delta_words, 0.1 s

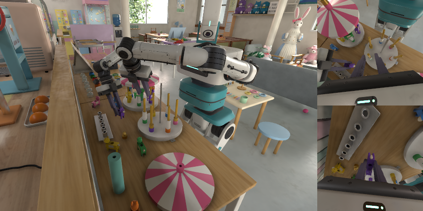R -209 471 776, 33 91 -24, 59 0 81, 24. L -66 329 729, 18 87 46, 93 0 -38, 36. Base. Camera 549, 1 48 88, 100 -2 0

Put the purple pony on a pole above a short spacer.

R right 24 up 48 near 14 ccw 1 close 24 L up 1 near 41 tipnear 1 ccw 9 open 10
